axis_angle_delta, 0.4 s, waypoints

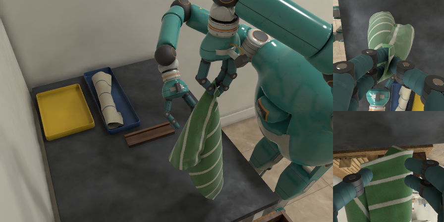R 470 -66 208, 2 70 -71, -100 4 0, 38, tips 0 -28 145, 12 27 147, -12 27 147. L 495 111 489, 0 -1 -100, 100 0 0, 0, tips 0 7 146, 12 -4 147, -12 -4 148. Base. Camera 833 576 932, -31 -67 -67, -91 42 0

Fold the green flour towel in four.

right position: 0.0 0.0 0.0; gripper: 3.8; thumb: 0.0 0.0 0.0; index: 0.0 0.0 0.0; middle: 0.0 0.0 0.0
left position: 0.0 0.0 0.0; rotation: -0.66 0.74 0.13 0.1; thumb: 0.0 -1.1 -0.5; index: 0.0 0.8 -0.4; middle: 0.0 1.1 -0.5
base: -0.1 0.0 0.0
